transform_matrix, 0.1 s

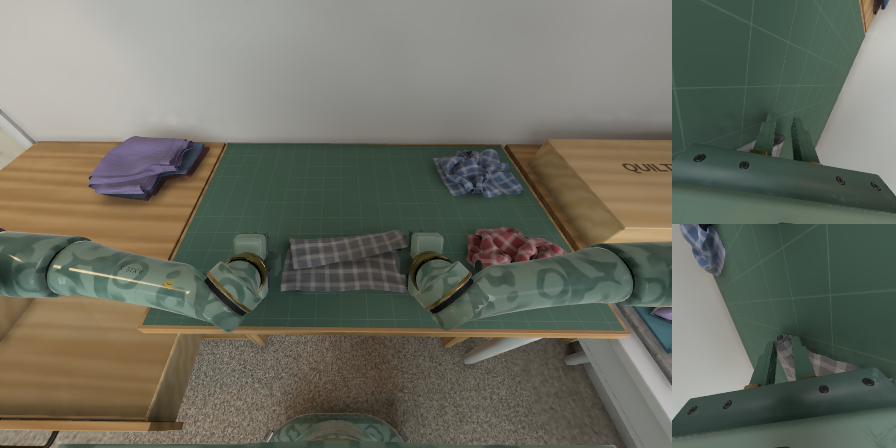R 476 -155 831, 79 0 -61, -61 0 -79, 22. L 471 147 828, 78 -1 -63, 63 -1 78, 22. Base. Head 0 52. Camera 177 0 1282, 62 0 -78, 0 -100 0
right matrix: 0.000 -0.613 0.790 0.476 -1.000 -0.003 -0.002 -0.155 0.003 -0.790 -0.613 0.831; gripper: 0.022
left matrix: 0.010 0.627 0.779 0.471 1.000 -0.009 -0.006 0.147 0.004 0.779 -0.627 0.828; gripper: 0.022
base: 0.000 0.000 0.000
head: 0.002 0.901

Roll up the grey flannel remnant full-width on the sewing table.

right matrix: -0.008 -0.723 0.690 0.478 -1.000 0.004 -0.008 -0.152 0.004 -0.691 -0.723 0.843; gripper: 0.024
left matrix: 0.005 0.728 0.685 0.474 1.000 -0.005 -0.002 0.144 0.002 0.685 -0.728 0.841; gripper: 0.025
head: 0.002 0.902
